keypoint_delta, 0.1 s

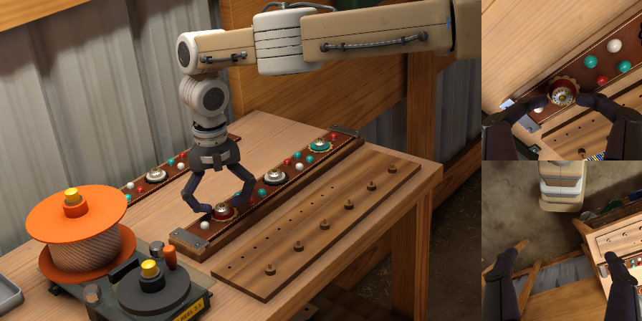R 466 413 1165, 0 100 0, -93 0 -38, 126, tips 0 -74 146, 0 74 147. L -111 675 1016, 0 100 0, 97 0 24, 35, tips 0 26 130, 0 -25 131. Base. Camera 717, -6 49 87, 99 11 0

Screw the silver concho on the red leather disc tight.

L500501500t500500500i500500500 B500500500
